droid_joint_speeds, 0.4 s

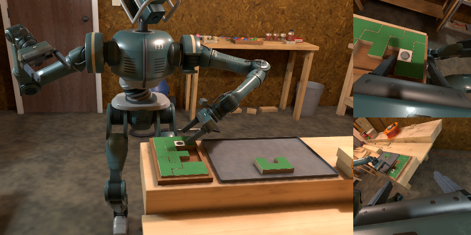R joints -5 60 53 125 -67 89 -4, 342 -338 299, 56 65 -51, 65 -73 -21, 110. L joints 71 70 -90 115 -58 45 -67, 381 152 53, 0 -77 -64, -100 0 0, 87. Torso joints 309. Base. Camera 1476 -99 602, -90 17 -39, 16 99 5

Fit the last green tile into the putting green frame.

[0.00, 0.00, 0.00, 0.00, 0.00, 0.00, 0.00, 0.00, 0.04, 0.07, 0.02, 0.05, -0.03, -0.05, 0.13, 0.54, 0.000, 0.000, 0.000, 0.000]
